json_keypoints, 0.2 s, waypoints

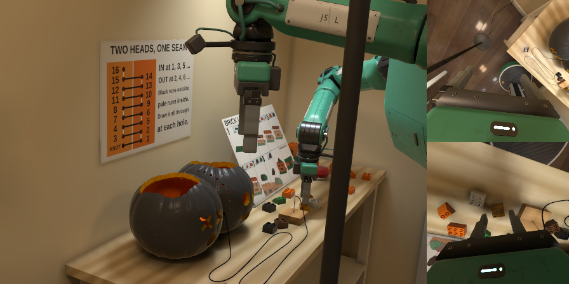R 307 -309 807, 0 0 -100, 9 100 0, 49. L 566 418 1164, 0 0 -100, 0 -100 0, 110. Base. Camera 636 1219 1345, -2 -97 -24, -100 1 5
{"right": {"points": [306.6, -308.5, 926.7, 303.6, -343.3, 806.8, 309.6, -274.1, 806.7]}, "left": {"points": [566.5, 418.6, 1283.5, 566.3, 353.4, 1163.6, 566.2, 483.4, 1163.5]}, "base": [0.0, 0.0, 0.000]}

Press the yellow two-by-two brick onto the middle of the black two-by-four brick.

{"right": {"points": [304.5, -308.3, 915.1, 301.5, -343.1, 795.1, 307.4, -273.8, 795.0]}, "left": {"points": [566.7, 418.7, 1283.4, 566.5, 353.5, 1163.5, 566.4, 483.5, 1163.3]}, "base": [0.0, 0.1, 0.000]}
